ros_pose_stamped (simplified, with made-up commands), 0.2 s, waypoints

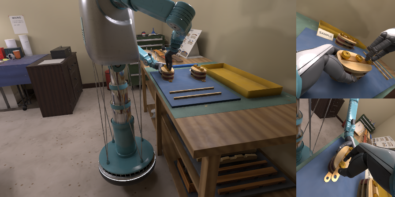R 320 -135 958, 0 -1 -100, 16 99 -1, 17, tips 15 25 124, 15 69 125, 6 43 74. L 340 -61 901, -25 -92 -31, -97 24 6, 70, tips 16 -4 125, 22 -91 125, 5 -88 125. Base. Camera -218 -1164 1266, 32 85 -41, 93 -37 -5
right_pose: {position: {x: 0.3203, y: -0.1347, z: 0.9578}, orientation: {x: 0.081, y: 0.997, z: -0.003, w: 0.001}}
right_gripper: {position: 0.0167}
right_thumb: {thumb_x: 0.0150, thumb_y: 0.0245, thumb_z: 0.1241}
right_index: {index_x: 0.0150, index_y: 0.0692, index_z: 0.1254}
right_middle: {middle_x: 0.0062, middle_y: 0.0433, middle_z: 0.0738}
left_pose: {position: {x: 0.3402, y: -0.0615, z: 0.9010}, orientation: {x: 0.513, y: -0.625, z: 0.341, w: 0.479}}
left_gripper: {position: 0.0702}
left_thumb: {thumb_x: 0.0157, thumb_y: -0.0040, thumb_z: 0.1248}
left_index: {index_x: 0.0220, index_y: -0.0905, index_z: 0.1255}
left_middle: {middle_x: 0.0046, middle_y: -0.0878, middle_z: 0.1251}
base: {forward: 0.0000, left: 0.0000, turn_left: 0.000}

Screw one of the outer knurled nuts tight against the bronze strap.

right_pose: {position: {x: 0.3226, y: -0.1347, z: 0.9578}, orientation: {x: -0.293, y: 0.956, z: -0.001, w: 0.002}}
right_gripper: {position: 0.0169}
right_thumb: {thumb_x: 0.0151, thumb_y: 0.0243, thumb_z: 0.1241}
right_index: {index_x: 0.0149, index_y: 0.0685, index_z: 0.1253}
right_middle: {middle_x: 0.0061, middle_y: 0.0434, middle_z: 0.0741}
left_pose: {position: {x: 0.3403, y: -0.0614, z: 0.8994}, orientation: {x: 0.519, y: -0.621, z: 0.333, w: 0.484}}
left_gripper: {position: 0.0546}
left_thumb: {thumb_x: 0.0183, thumb_y: -0.0260, thumb_z: 0.1238}
left_index: {index_x: 0.0216, index_y: -0.0735, index_z: 0.1254}
left_middle: {middle_x: 0.0021, middle_y: -0.0847, middle_z: 0.1249}
base: {forward: 0.0003, left: -0.0002, turn_left: -0.001}
